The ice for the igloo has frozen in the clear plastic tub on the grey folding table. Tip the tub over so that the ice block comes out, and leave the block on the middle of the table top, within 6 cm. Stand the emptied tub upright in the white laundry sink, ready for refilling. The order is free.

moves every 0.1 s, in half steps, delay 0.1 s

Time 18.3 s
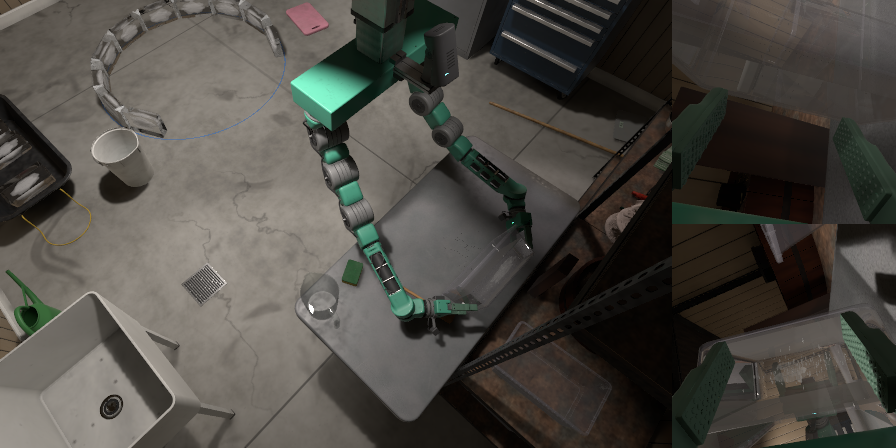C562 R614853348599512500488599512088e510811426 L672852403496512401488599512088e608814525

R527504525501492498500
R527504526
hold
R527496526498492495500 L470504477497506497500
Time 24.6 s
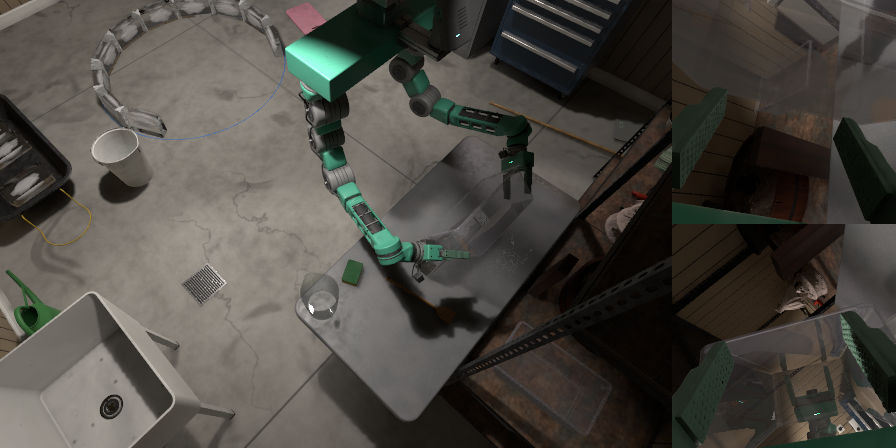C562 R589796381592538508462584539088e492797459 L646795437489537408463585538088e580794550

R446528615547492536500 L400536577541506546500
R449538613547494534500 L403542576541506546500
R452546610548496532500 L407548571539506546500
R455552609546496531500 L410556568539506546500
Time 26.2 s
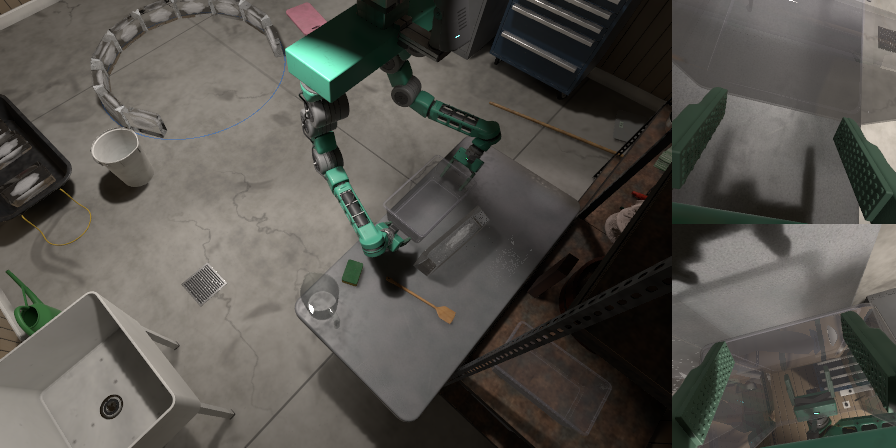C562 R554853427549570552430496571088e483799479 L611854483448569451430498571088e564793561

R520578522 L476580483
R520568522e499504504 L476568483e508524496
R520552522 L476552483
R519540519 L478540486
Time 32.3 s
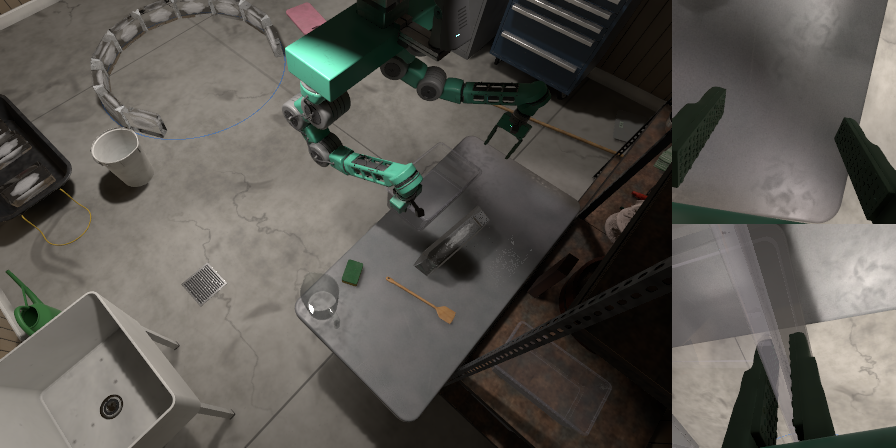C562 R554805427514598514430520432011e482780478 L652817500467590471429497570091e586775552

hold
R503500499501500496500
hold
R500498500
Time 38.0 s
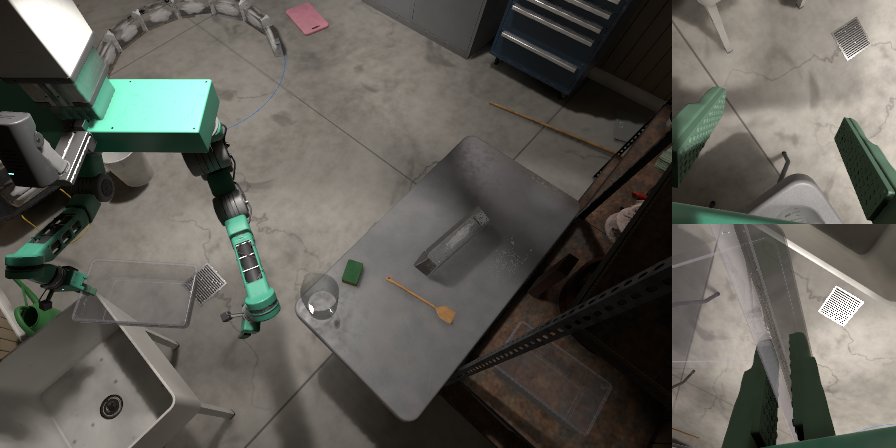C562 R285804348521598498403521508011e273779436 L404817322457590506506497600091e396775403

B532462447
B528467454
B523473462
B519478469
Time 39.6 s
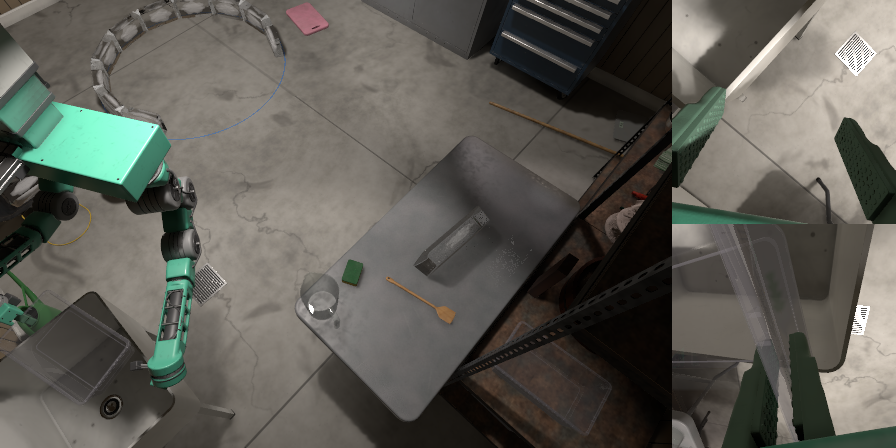C562 R249810322517598489418520554011e252780415 L358817295459590514527497596091e370775379

R507548413498528499500
R503566433498518499500
R498584451496512499500
R495598466
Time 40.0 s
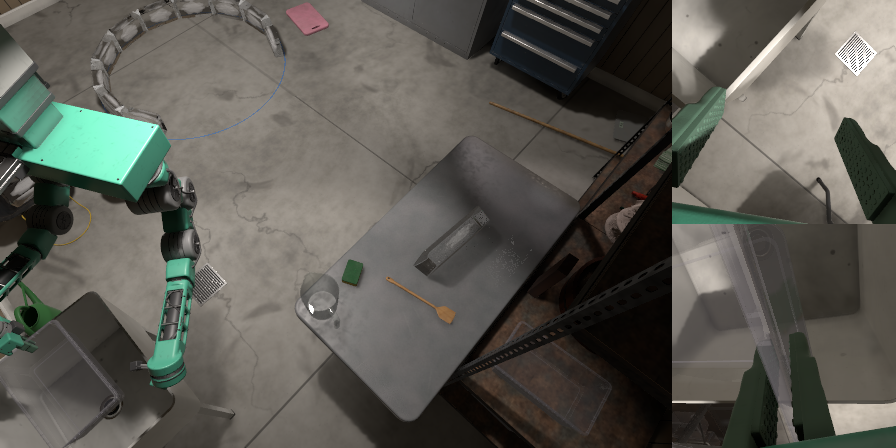C562 R251821306515598486429521567011e251782406 L358817295459590514527497596091e370775379

R492608476498502499500
R492612482
R492614487
R495616490
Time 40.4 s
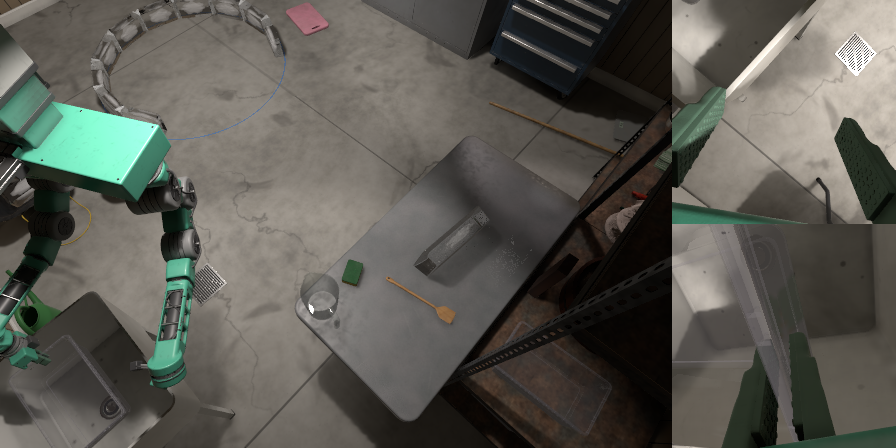C562 R249843301515598486430521569011e251786404 L358817295459590514527497596091e370775379

R496616492
R497614497
R498614499
R500616500e498520487
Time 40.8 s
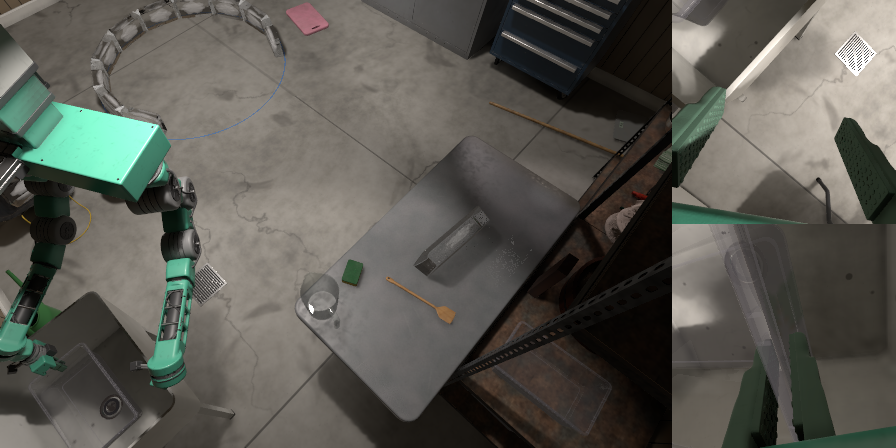C562 R249866300515598486430521569011e250790401 L358817295459590514527497596091e370775379

R500614500
R499608502
R498598499
R498582499
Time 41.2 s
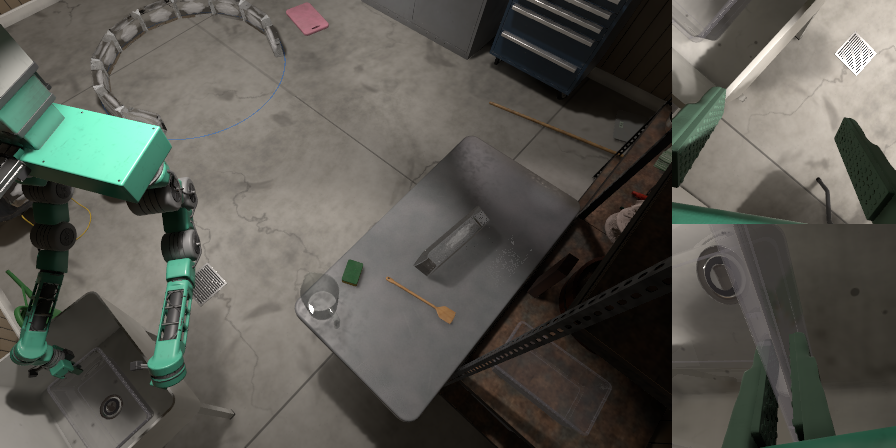C562 R249889300515598486430521569011e250792395 L358817295459590514527497596091e370776379

R500568500
R500552500
R499540502
R499528502
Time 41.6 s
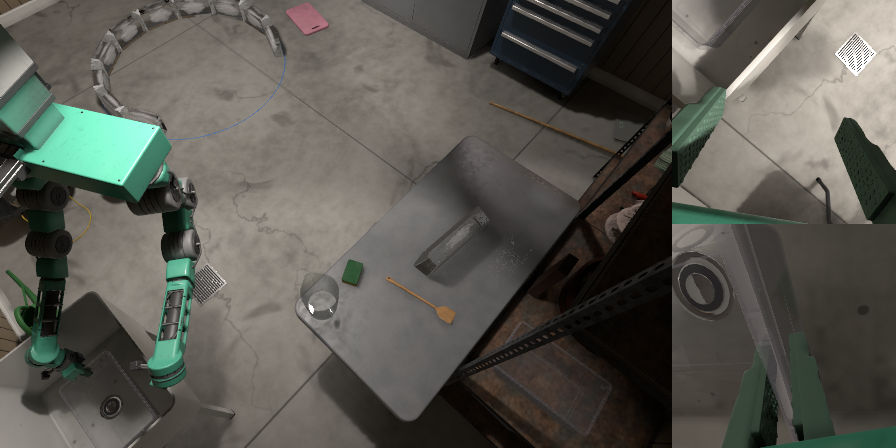C562 R249902299515598485430522568011e249791389 L357817295459590514527497596091e370776379

R500518500
R500508500
R500502500
hold
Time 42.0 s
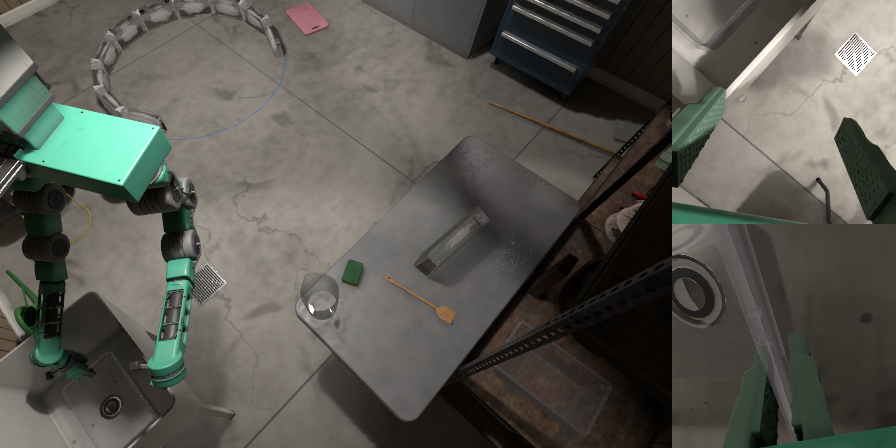C562 R249905299515598485430522568010e249790387 L358817295459590514527497596091e370776379

hold
R500502500499500502524
hold
hold
hold
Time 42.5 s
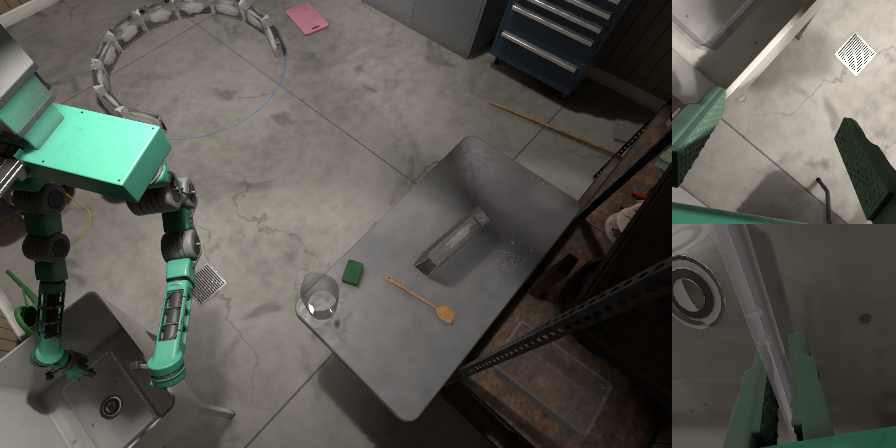C562 R249905299514598485430521569010e249790387 L357817295459590514527497596091e370776379

hold
R500500500500500500500
hold
hold
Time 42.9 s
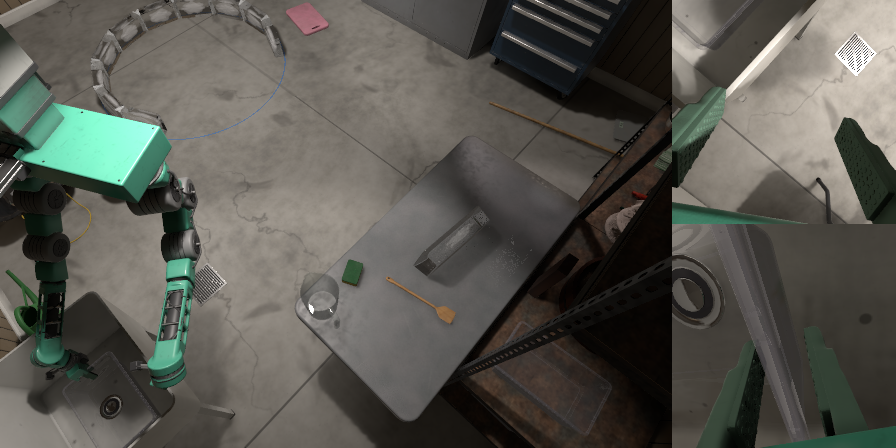C562 R249905300514598485430521568034e249790387 L358817295459590514527497596091e370776379

R500486500500500500504
R499460504
R495430509500500500505
R495408515
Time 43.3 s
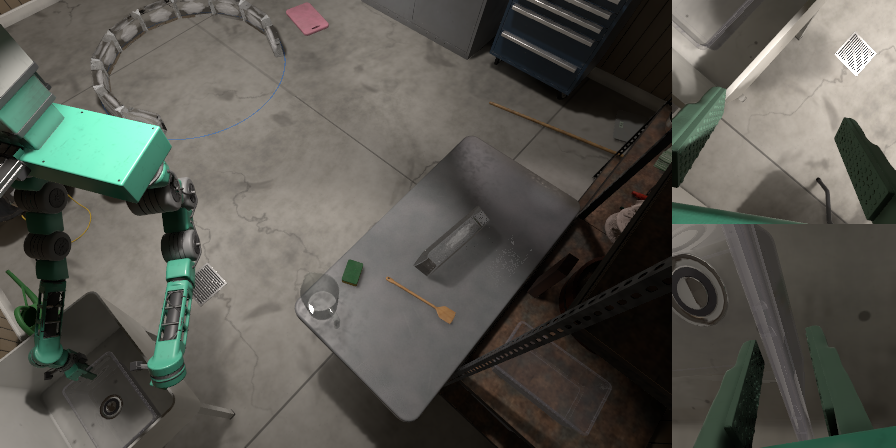C562 R249900300514598485430521568039e249792393 L358817295459590514527497596091e370776379

R497394516
R499390515
R504392518
R509390522
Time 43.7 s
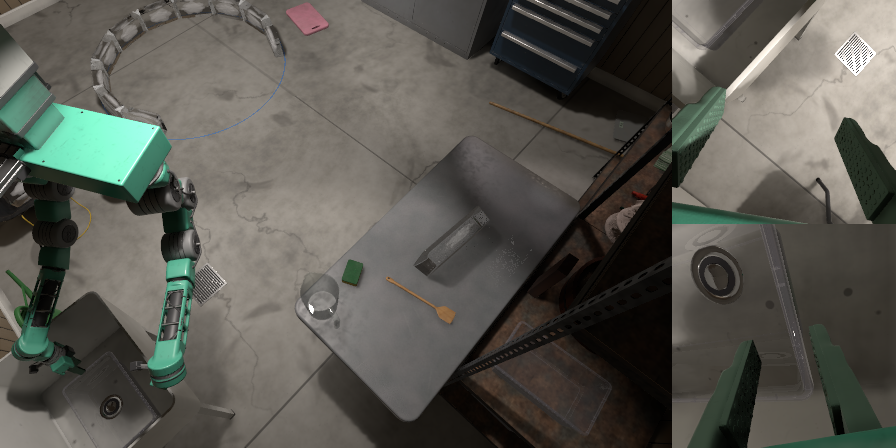C562 R248879303514598484430521568039e251792405 L358817295458590514527497596091e370776379

R514392526e507496541 Le500498500
R518394528e506494536
R518394528e506490532
R520392528e505488527
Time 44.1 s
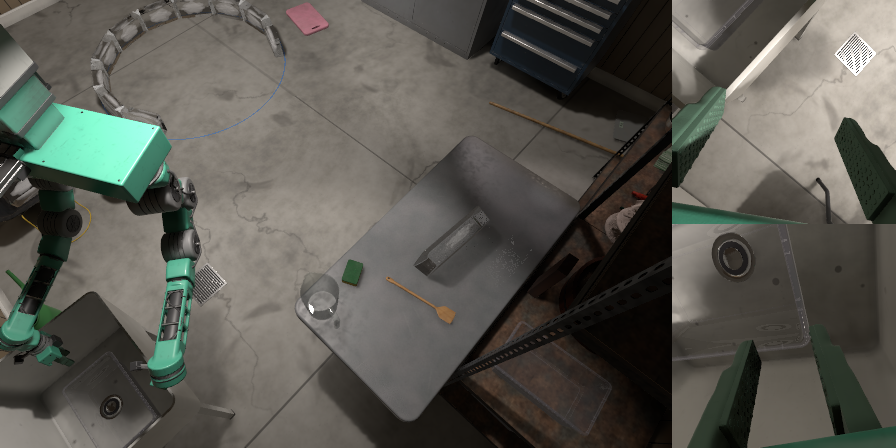C562 R251857308514598484430521568039e252790413 L357817295458590514527497596091e370775379

R518400526e503486520
R517414523
R511438517
R506472508
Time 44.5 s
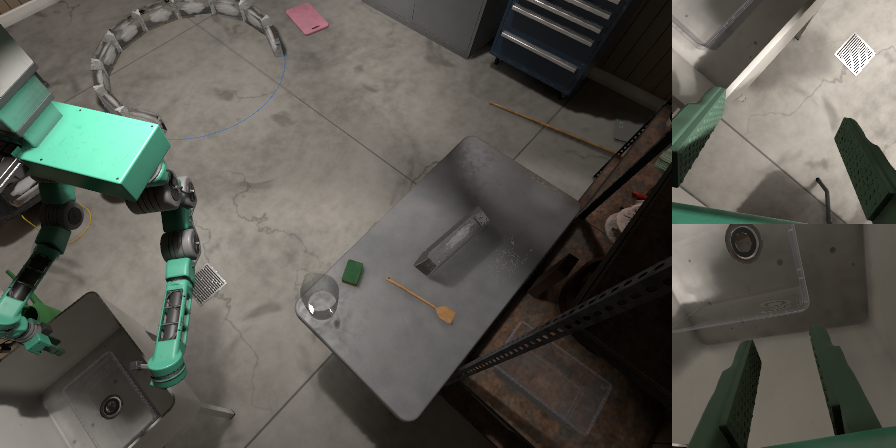C562 R254837313514598484430521568039e253788417 L358817295459590514527497596091e370775379

hold
hold
hold
hold
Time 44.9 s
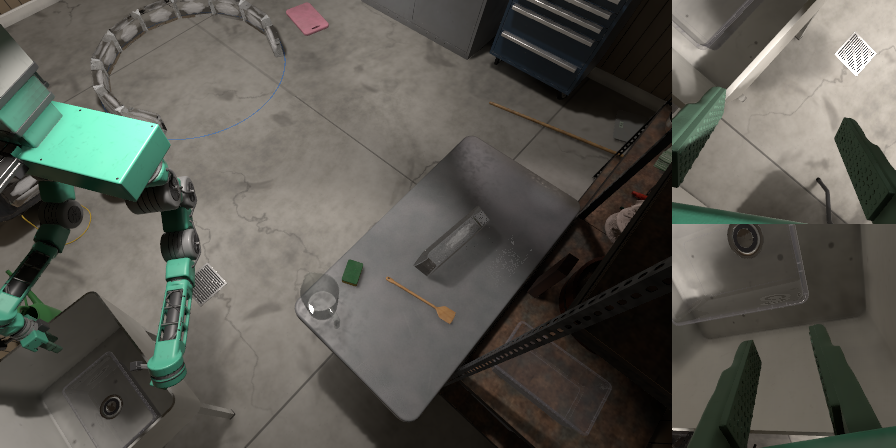C562 R254835314514598485430521568039e253788417 L358817295459590514527497596091e370775379

hold
hold
hold
hold
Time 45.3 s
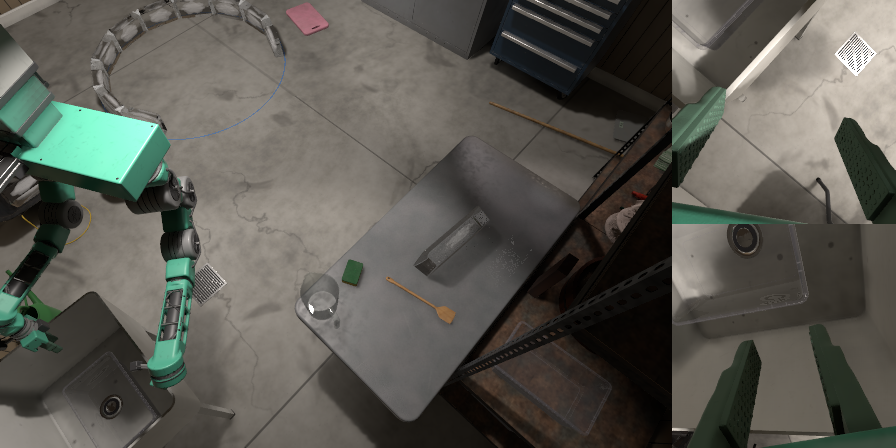C562 R254835314514598485430521568039e253788417 L358817295459590514527497596091e370775379

hold
hold
hold
hold
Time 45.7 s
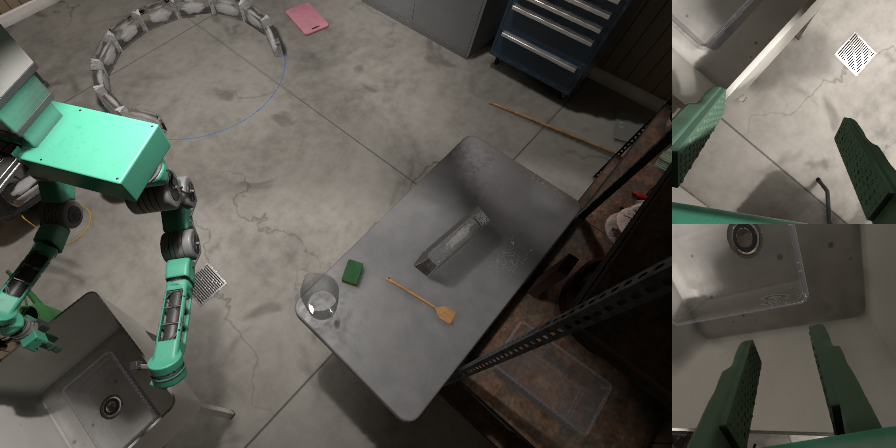C562 R254836314514598485430521568039e253788417 L358817295459590514527497596091e370775379

done
